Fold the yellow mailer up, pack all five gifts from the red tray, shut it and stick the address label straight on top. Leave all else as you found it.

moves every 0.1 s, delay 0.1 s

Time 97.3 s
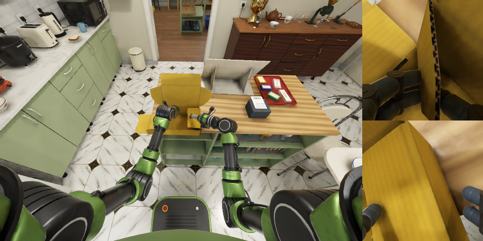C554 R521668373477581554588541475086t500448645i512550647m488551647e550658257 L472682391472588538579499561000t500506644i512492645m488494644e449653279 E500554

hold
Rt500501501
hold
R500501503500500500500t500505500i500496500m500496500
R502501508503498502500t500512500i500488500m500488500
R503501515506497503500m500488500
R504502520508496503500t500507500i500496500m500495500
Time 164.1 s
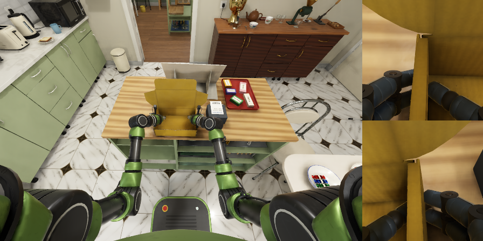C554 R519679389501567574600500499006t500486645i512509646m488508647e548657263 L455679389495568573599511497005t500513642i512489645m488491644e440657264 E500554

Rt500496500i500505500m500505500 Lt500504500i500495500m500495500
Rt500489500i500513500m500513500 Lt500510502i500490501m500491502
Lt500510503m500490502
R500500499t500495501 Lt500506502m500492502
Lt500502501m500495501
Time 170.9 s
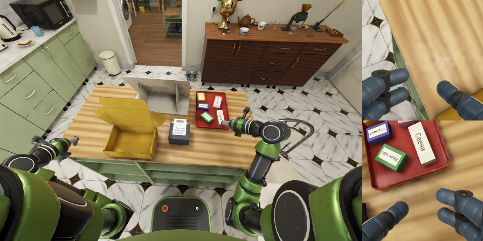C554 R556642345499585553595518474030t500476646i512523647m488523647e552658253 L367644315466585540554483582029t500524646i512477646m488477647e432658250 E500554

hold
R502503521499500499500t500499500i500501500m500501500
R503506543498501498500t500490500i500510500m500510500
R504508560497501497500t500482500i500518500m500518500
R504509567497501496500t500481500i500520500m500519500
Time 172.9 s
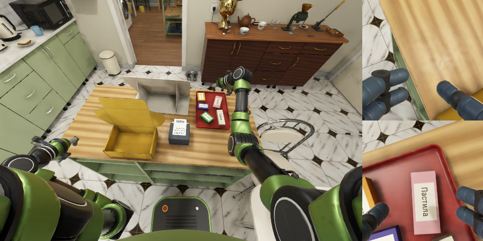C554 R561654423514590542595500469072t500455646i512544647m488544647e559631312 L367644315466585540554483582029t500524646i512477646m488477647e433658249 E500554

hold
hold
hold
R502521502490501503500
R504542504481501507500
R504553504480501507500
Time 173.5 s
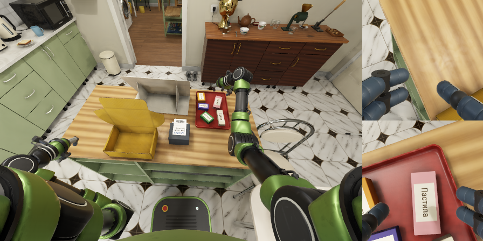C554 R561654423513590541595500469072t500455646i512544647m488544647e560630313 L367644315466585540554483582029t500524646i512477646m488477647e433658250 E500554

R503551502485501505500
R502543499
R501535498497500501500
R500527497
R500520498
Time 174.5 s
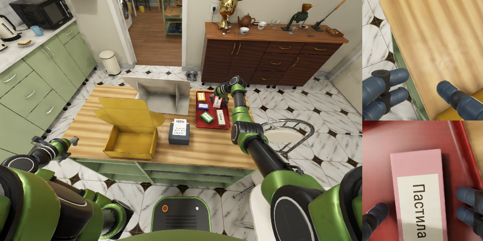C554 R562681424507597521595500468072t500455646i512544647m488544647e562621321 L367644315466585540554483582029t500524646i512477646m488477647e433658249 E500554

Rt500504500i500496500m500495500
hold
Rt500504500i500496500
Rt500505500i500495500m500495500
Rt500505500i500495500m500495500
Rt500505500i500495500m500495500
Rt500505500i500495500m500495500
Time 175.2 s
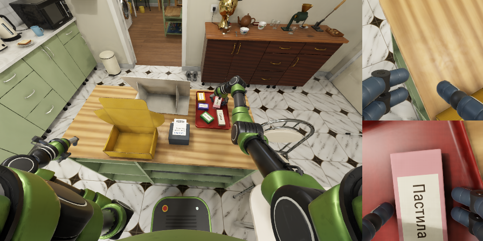C554 R562681424507597521595500468060t500461646i512538647m488537647e562621321 L367644315466585540554483582029t500524646i512477646m488477647e433658249 E500554

Rt500505500i500495500m500495500
Rt500505500i500494500m500495500
Rt500501500i500494500m500495500
Ri500494500m500495500
Rt500503499i500498499m500498499
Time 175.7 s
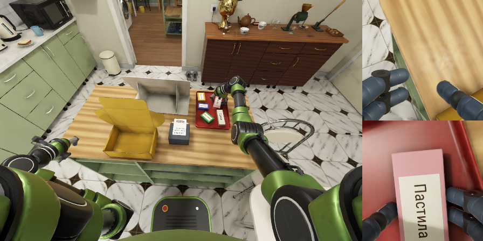C554 R562681424507597521595500468048t500467646i512532647m488531647e562621321 L367644315466585540554483582029t500524646i512477646m488477647e433658249 E500554

Rt500510498i500496499m500496499
Rt500516496i500493498m500493498
Rt500516496i500490498m500490498
Rm500489498
Rt500513497i500489497
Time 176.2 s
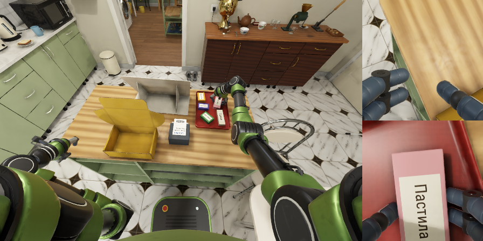C554 R562681424507597521595500468045t500469645i512531647m488531647e562621321 L367644315466585540554483582029t500524646i512477646m488477647e433658249 E500554

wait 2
R500480499
R499462497
R492449490
R483449480500499500500
R475460470
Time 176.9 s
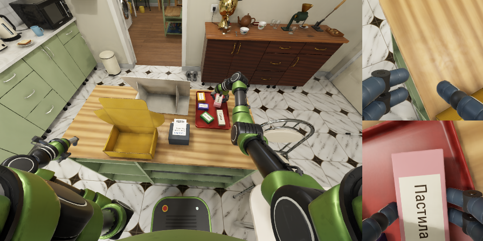C554 R562674424507597521595500468045t500469645i512531646m488531647e561622320 L367644315466585540554483582029t500524646i512477646m488477647e433658249 E500554

R469471463500499500500
R463482456499498500500
R459487451499497500500
R455490446499497500500
R451492443500496500500
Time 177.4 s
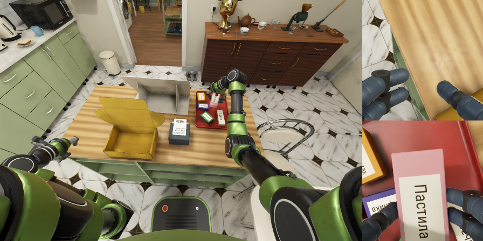C554 R549660409507597522595500470045t500469645i512531646m488531647e556634310 L367644315466585540554483582029t500524646i512477646m488477647e433658250 E500554

R448493439500496500500
R446494436499496500500
R444494434499495501500
R443494433499495501500
R443495432499495501500
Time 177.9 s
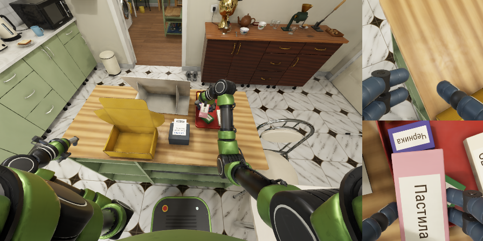C554 R529657386506597523597500475045t500469645i512531646m488531647e547646294 L367644315466585540554483582029t500524646i512477646m488477647e433658250 E500554

R443496432499495500500
R443497433499495500500
R444497435499495500500
R447497437500495501500
R449497440500495501500
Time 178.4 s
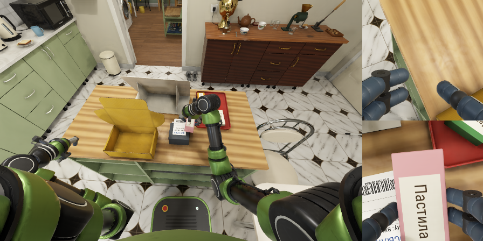C554 R506656359505597522598500482045t500469645i512531646m488531647e541653277 L367644315466585540554483582029t500524646i512477646m488477647e433658250 E500554

R453498444
R456498448499496500500
R461499454499497500500
R463499460500497500500
R462499468500498501500
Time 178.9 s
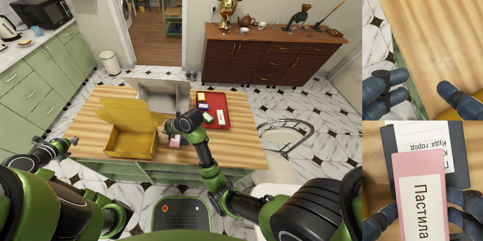C554 R486655337503597523599499487045t500469645i512531646m488531647e538656266 L367644315466585540554483582029t500524646i512477646m488477647e433658250 E500554

R459499477500498501500
R453499487499498501500
R447499495
R441499503500498500500
R437499509
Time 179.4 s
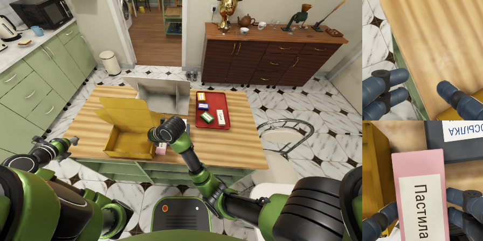C554 R469655329503597522599500490045t500469645i512531646m488531647e532655266 L367644315466585540554483582029t500524646i512477646m488477647e433658250 E500554

R434499514500498501500
R433498517500498501500
R433498520
R434498521
R436498520501499501500
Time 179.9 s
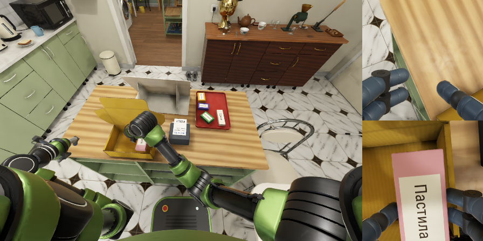C554 R442655335503598522600499492045t500469645i512531646m488531647e515647275 L368644315466585540554483582029t500524646i512477646m488477647e433658250 E500554

R439499517
R443505514501499501500
R449513511
R464529507m500488497
R480544504
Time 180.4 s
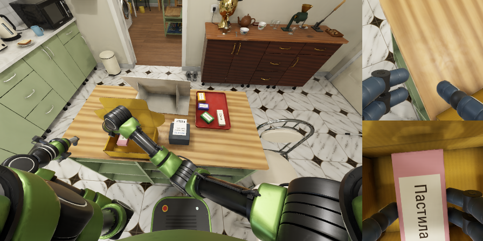C554 R418657341503597522600499493045t500469645i512531646m488531647e500635282 L368644315466585540554483582029t500524646i512477646m488477647e433658250 E500554

R493555501
R499556500
R501547499500499501500
R502534499
R502519499
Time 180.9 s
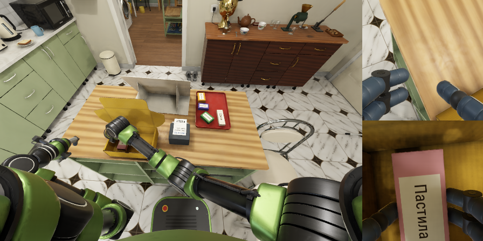C554 R412676342502597522600499493045t500469645i512531646m488530646e499636281 L368644315466585540554483582029t500524646i512477646m488477647e433658250 E500554

hold
hold
R501500499
hold
hold
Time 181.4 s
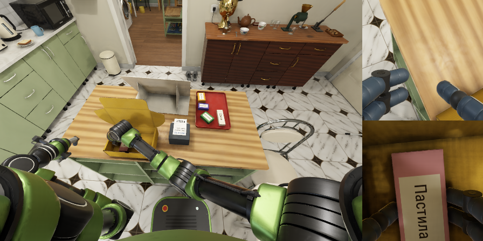C554 R412681342501598522600500494045t500469645i512531646m488530646e500636281 L368644315466585540554483582029t500524646i512477646m488477647e433658250 E500554

hold
R501499499t500508499i500493499m500492499
Rt500502500i500498500m500498500
Rt500499500i500501500m500501500
Rt500498500i500503500m500502500
Rt500497500i500504500m500504500
Rt500495500i500506500m500506500
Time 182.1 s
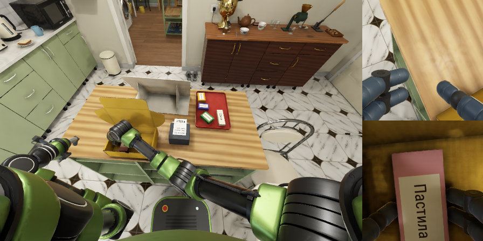C554 R412681342501598522600500494049t500466645i512533647m488532647e500636281 L368644315466585540554483582029t500524646i512477646m488477647e433658250 E500554

Rt500492500i500507500m500508500
Rt500494500
hold
Rt500498500
R501494499
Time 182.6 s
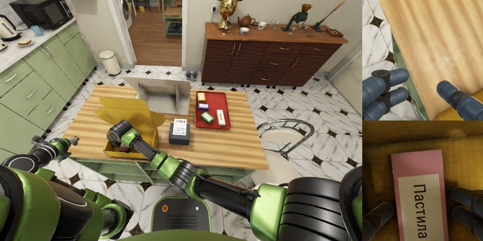C554 R412681342501598522600500494064t500459645i512540647m488540647e500636281 L368644315466585540554483582029t500524646i512477646m488477647e433658250 E500554

R501478499
R501459499
R502441499
R503436499
R503452499
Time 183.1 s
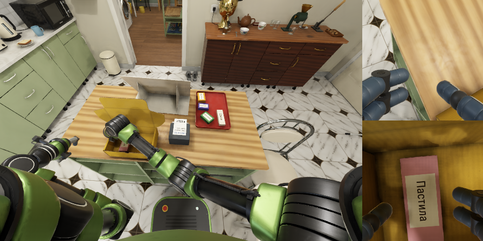C554 R412671342501597522600500494065t500458645i512540647m488540647e500635281 L368644315466585540554483582029t500524646i512477646m488477647e433658250 E500554

hold
hold
R501496499
R501498499
hold
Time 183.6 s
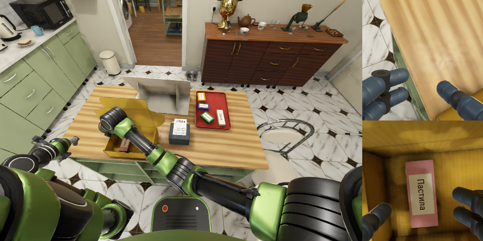C554 R413660342501597522600500494065t500458645i512540647m488540647e498633283 L368644315466585540554483582029t500524646i512477646m488477647e433658250 E500554

hold
hold
hold
R502499499
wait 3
R521490496501501500500t500499500i500502500m500502500
R542483491501502500500t500490500i500511500m500510500
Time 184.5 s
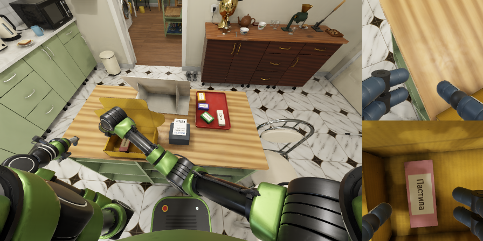C554 R413659342501597522600500494065t500458645i512540647m488540647e498633283 L368644315466585540554483582029t500524646i512477646m488477647e433658250 E500554

R563483486501503500500t500482500i500519500m500518500
R575488481501503500500
R583494477501504499500
R586497474501504499500
R588498475501505498500m500502500
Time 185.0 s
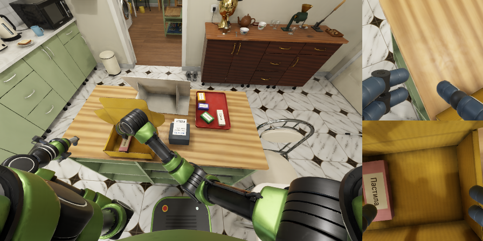C554 R436654337501597524600501491099t500441646i512558647m488557647e511644277 L368644315467585540554483582029t500524646i512477646m488477647e433658250 E500554

R588498477501506498500t500499500
R585499484501507498500
R580499492501507498500
R570499504501508498500
R561499515501508498500
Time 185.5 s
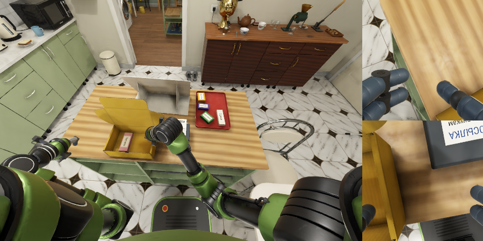C554 R472654330505597525598500482102t500440645i512559647m488559647e532655266 L367644315467585540554483582029t500524646i512477646m488477647e433658250 E500554

R554500526502509498500
R551500534503510498500
R551500539503512497500
R551499543504514497500
R553499546504516497500
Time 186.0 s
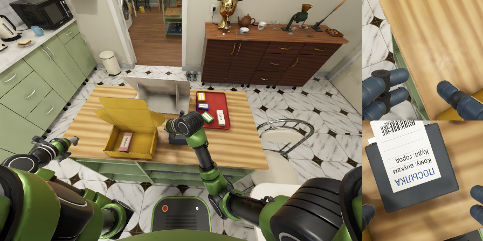C554 R494654342511596527595498469102t500440645i512559647m488559647e539656265 L367644315467585540554483582029t500524646i512477646m488477647e433658250 E500554

R555499549505517497500
R557499553505519497500
R558500556506520497500
R559500559506521497500
R561500561507522497500
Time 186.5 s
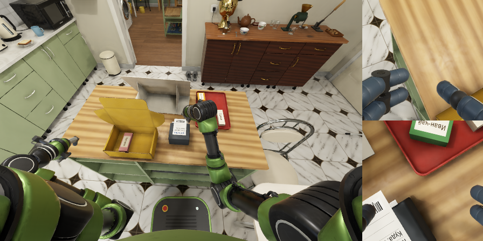C554 R516654364521594529584498446102t500440645i512559647m488559647e541655272 L367644315466585540554483582029t500524646i512477646m488477647e433658250 E500554

R562499564507523497500
R560499563507523496500
R544499546505517497500
R525499525
R510499509
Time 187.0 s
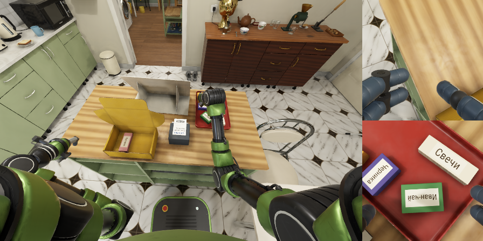C554 R538654387533591527565499424102t500440645i512559647m488559647e543650285 L367644315466585540554483582029t500524646i512477646m488477647e433658250 E500554

hold
hold
hold
hold
hold
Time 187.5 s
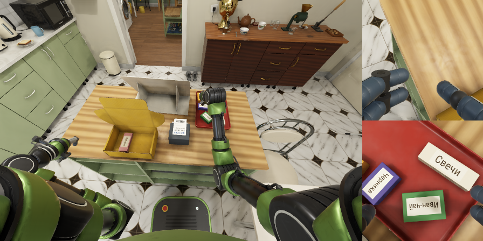C554 R539654388534590528564500423102t500440645i512559647m488559647e544649287 L367644315466585540554483582029t500524646i512477646m488477647e433658250 E500554

hold
R500499499
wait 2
R500521500493500509500
R500542500487500516500
R501554500487500516500
R502552500491500512500
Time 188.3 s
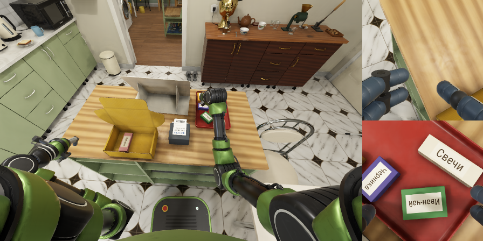C554 R539660388527594522564500423102t500440645i512559647m488559647e545649287 L367644315466585540554483582029t500524646i512477646m488477647e433658250 E500554

R501544499
R501535498498500503500
R500527498
R500521499
R500514499
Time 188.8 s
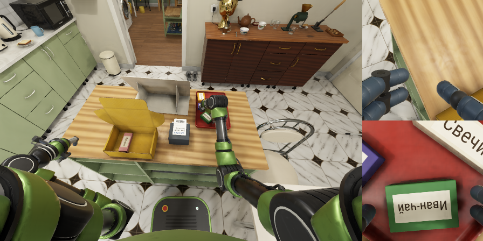C554 R539677388518597514564500423102t500440645i512559647m488559647e547650285 L367644315466585540554483582029t500524646i512477646m488477647e433658250 E500554

R501507499
hold
R501500499
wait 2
Rt500505500i500495500m500496500
hold
Rt500505500m500496500
